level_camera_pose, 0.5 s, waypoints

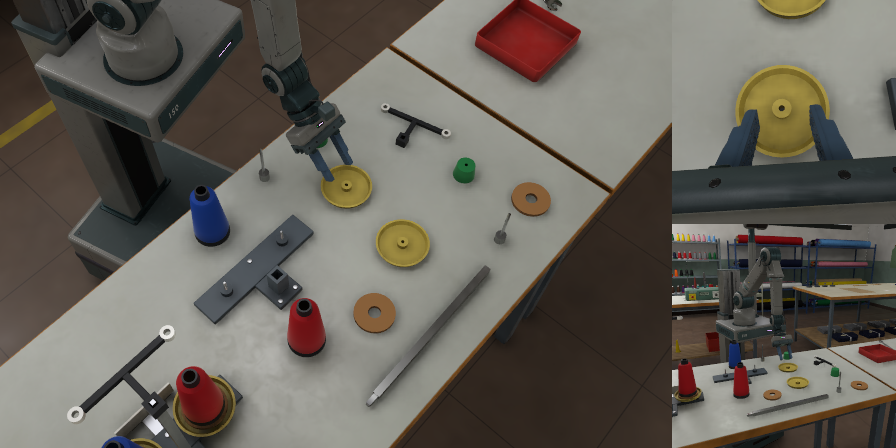R 9 1206 856, 45 79 -42, -68 0 -74, 46. Base. Camera 1264, 0 86 51, 100 0 0
R502802464545579458432500426046 B500500500

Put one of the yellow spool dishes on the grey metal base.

R507811461545579459433500426046
